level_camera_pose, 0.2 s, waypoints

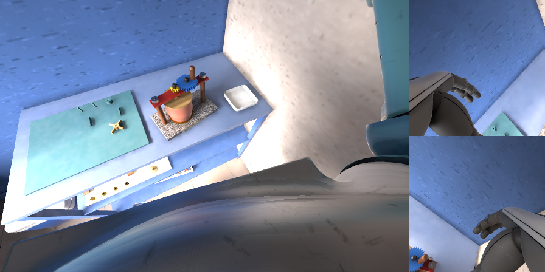R 0 51 451, -1 100 3, -32 -3 95, 82, tips 15 -3 124, 24 93 126, 6 97 125. L -251 57 369, -2 100 3, 33 4 -94, 82, tips 15 3 124, 24 -93 126, 6 -97 125. Base. Camera 625, 0 88 47, 100 0 0
R500513363499600503468497595082t500500500i500500500m500500500 L437514342498600503533504406082t500500500i500500500m500500500 B500500500

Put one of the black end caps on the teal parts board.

R500525366497600505464495593068t500509500i500496500m500493500 L439528343497600506537506407068t500491500i500504500m500507500
